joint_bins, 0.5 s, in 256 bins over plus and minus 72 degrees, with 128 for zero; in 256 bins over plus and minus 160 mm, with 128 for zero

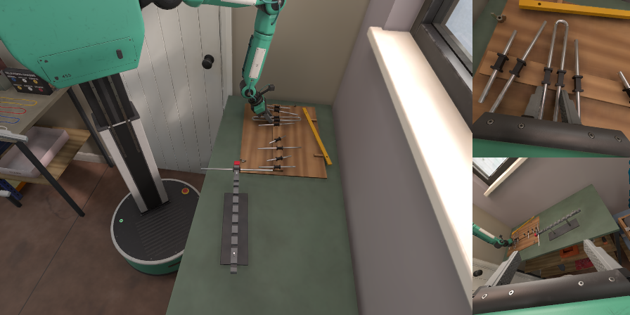R joints -16 37 23 142 -86 78 -10, 363 -233 471, 33 82 -47, 74 -53 -41, 110. L joints -5 78 -86 93 -26 -48 -9, 125 666 35, 31 49 -82, 85 -53 1, 29. Torso joints 929. Base. Camera 911 -9 908, -56 34 -76, 51 86 1

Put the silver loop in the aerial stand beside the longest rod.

128 128 128 128 128 128 128 255 128 139 129 144 132 123 124 0 128 128 128 128
